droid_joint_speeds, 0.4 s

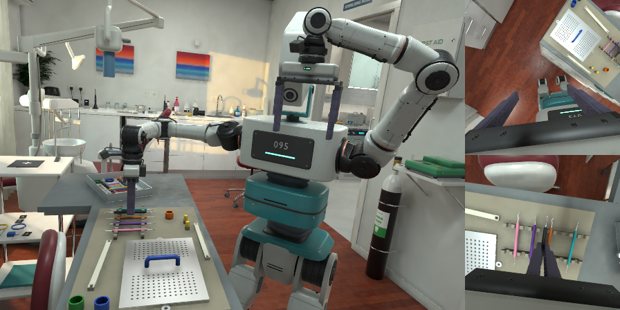R joints 50 86 -48 115 -92 93 73, 361 -424 56, 0 0 -100, -70 -71 0, 7. L joints 156 27 -103 95 -31 104 -112, 287 103 400, 0 0 -100, 0 -100 0, 128. Torso joints 367. Base. Camera 1075 347 497, -85 -48 -21, -50 86 9

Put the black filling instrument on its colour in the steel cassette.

[0.14, 0.66, -0.25, -0.02, 0.31, -0.26, -0.76, 1.00, 0.00, 0.00, 0.00, 0.00, 0.00, 0.00, 0.00, 0.00, 0.001, 0.000, 0.000, 0.000]
